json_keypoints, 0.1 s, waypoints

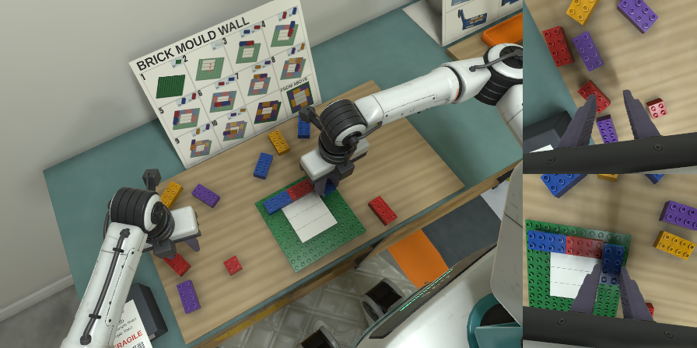R 418 -71 73, 0 0 -100, -9 -100 0, 30. L 477 277 84, 0 0 -100, -32 -95 0, 45. Base. Camera 206 196 834, 39 -19 -90, -56 -83 -6
{"right": {"points": [418.3, -71.0, 193.0, 420.1, -45.6, 73.0, 415.7, -95.8, 72.9]}, "left": {"points": [476.6, 277.6, 204.5, 466.4, 246.1, 84.6, 487.1, 308.1, 84.4]}, "base": [0.0, 0.0, 0.000]}

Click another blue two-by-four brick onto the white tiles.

{"right": {"points": [418.2, -71.3, 193.3, 419.5, -50.9, 73.3, 416.0, -91.4, 73.2]}, "left": {"points": [478.3, 291.0, 198.5, 472.8, 259.1, 78.4, 483.0, 323.7, 78.6]}, "base": [0.0, -0.1, 0.000]}
